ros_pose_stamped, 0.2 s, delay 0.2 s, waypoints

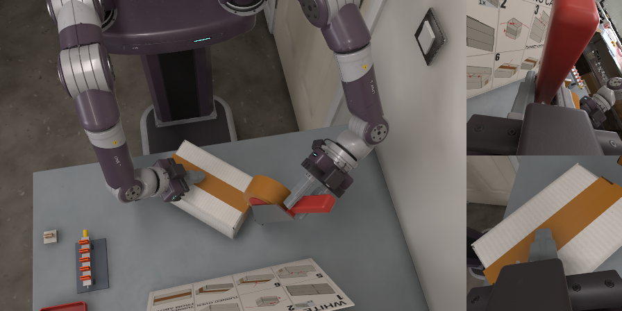R 445 8 112, -23 72 -66, 95 30 0, 0. L 616 200 278, 52 -76 -39, -56 -65 51, 26. Base. Camera 895 4 1205, -41 9 -91, 18 98 1
right_pose: {position: {x: 0.4447, y: 0.0083, z: 0.1122}, orientation: {x: -0.537, y: -0.734, z: -0.246, w: 0.334}}
right_gripper: {position: 0.0000}
left_pose: {position: {x: 0.6158, y: 0.2001, z: 0.2783}, orientation: {x: 0.820, y: -0.157, z: 0.391, w: 0.388}}
left_gripper: {position: 0.0263}
base: {forward: 0.0000, left: 0.0000, turn_left: 0.000}

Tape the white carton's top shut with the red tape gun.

right_pose: {position: {x: 0.4423, y: 0.0085, z: 0.1041}, orientation: {x: -0.539, y: -0.736, z: -0.242, w: 0.331}}
left_pose: {position: {x: 0.6176, y: 0.2006, z: 0.2952}, orientation: {x: 0.820, y: -0.159, z: 0.393, w: 0.384}}
left_gripper: {position: 0.0004}
base: {forward: 0.0001, left: 0.0000, turn_left: 0.000}
